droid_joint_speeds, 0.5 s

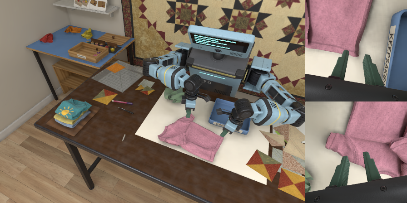R joints 135 18 -86 93 -77 98 -34, 492 -39 99, 2 0 -100, 94 34 2, 29. L joints 120 43 -74 104 -80 95 -35, 500 171 58, -4 -21 -98, -99 12 1, 30. Torso joints 348. Base. Camera 1265 152 900, -65 -35 -68, -46 89 -1

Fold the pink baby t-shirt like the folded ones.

[0.00, 0.03, 0.00, 0.08, -0.01, -0.02, 0.12, 0.74, 0.00, -0.03, 0.01, -0.07, 0.02, -0.02, 0.14, 0.73, 0.000, 0.000, 0.000, 0.000]
